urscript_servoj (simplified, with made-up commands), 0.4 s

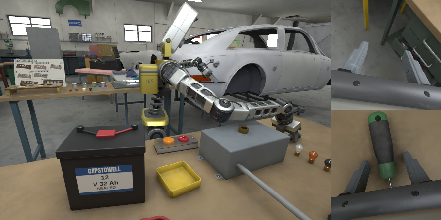R joints 51 52 -43 67 -111 61 -11, 607 -414 18, 52 13 -85, 24 -97 0, 60. L joints 75 71 -67 129 -113 56 33, 472 192 197, 67 -38 -64, -50 -87 0, 62. Torso joints 474. Base. Camera -128 -1080 426, 15 93 -34, 99 -15 2
right: servoj([0.8860, 0.9002, -0.7534, 1.1651, -1.9378, 1.0695, -0.1849])
right: rq_move(116)
left: servoj([1.3092, 1.2430, -1.1638, 2.2472, -1.9696, 0.9727, 0.5720])
left: rq_move(111)
set_torso([0.474])
set_base([0.000, 0.000, 0.0000])

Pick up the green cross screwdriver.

right: servoj([0.8794, 0.8943, -0.7549, 1.1507, -1.9368, 1.0566, -0.1955])
left: servoj([1.3094, 1.2399, -1.1642, 2.2452, -1.9704, 0.9741, 0.5724])
